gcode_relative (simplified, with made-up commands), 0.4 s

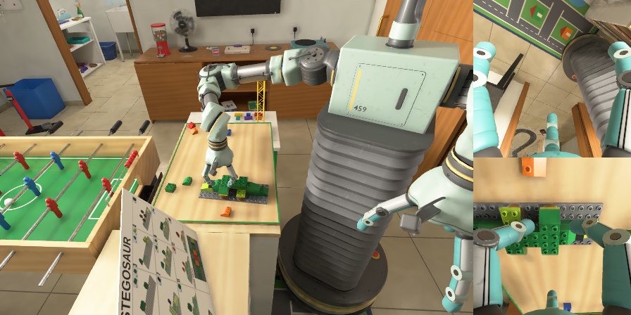R 360 -391 91, 0 0 -100, -11 -99 0, 105, tips 0 -34 147, 29 17 146, -98 57 126. L 529 137 340, 0 0 -100, 0 -100 0, 142, tips 0 82 147, 71 -41 147, -71 -41 147. Base. Camera 862 31 708, -64 -45 -62, -54 84 -5

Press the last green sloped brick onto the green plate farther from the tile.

T1 G91 G1 X3.0 Y-41.6 Z-5.8 A-1.3 B3.3 C-24.1 S104.8
